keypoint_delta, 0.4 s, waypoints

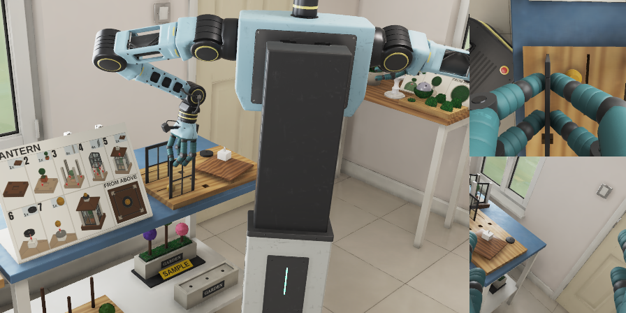R 510 433 1815, -94 12 33, 25 -43 87, 112, tips 19 -66 131, 19 66 131, -19 66 131, -19 -66 131. L -138 736 1602, -16 98 -14, -67 0 74, 0, tips 19 8 131, 19 -8 132, -19 -8 131, -19 8 131. Base. Camera 879, 2 41 91, 100 -5 0

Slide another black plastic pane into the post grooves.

R500500500 L500490500t500485491i500523486m500523486r500477486 B500500500
